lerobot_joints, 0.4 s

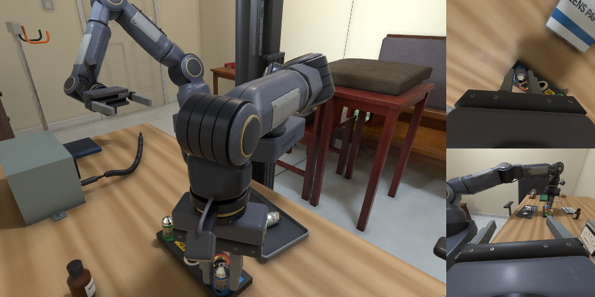R joints 12 37 4 105 65 76 36, 445 -44 150, -4 100 -7, 100 4 7, 110. L joints 26 66 52 30 114 -93 -164, 650 403 37, 0 0 -100, 34 -94 0, 28. Torso joints 364. Camera 861 565 370, -72 -53 -45, -59 81 -1
{"right_j1.pos": 11.6, "right_j2.pos": 37.0, "right_j3.pos": 3.5, "right_j4.pos": 104.9, "right_j5.pos": 65.0, "right_j6.pos": 76.3, "right_j7.pos": 35.8, "right_grip.pos": 100, "left_j1.pos": 26.3, "left_j2.pos": 65.9, "left_j3.pos": 51.7, "left_j4.pos": 29.7, "left_j5.pos": 114.0, "left_j6.pos": -92.6, "left_j7.pos": -164.5, "left_grip.pos": 25, "t1.pos": 363.5}

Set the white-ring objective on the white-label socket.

{"right_j1.pos": 11.6, "right_j2.pos": 37.0, "right_j3.pos": 3.5, "right_j4.pos": 104.9, "right_j5.pos": 65.0, "right_j6.pos": 76.3, "right_j7.pos": 35.8, "right_grip.pos": 100, "left_j1.pos": 26.1, "left_j2.pos": 65.4, "left_j3.pos": 51.8, "left_j4.pos": 29.5, "left_j5.pos": 114.1, "left_j6.pos": -93.3, "left_j7.pos": -164.6, "left_grip.pos": 30, "t1.pos": 363.6}
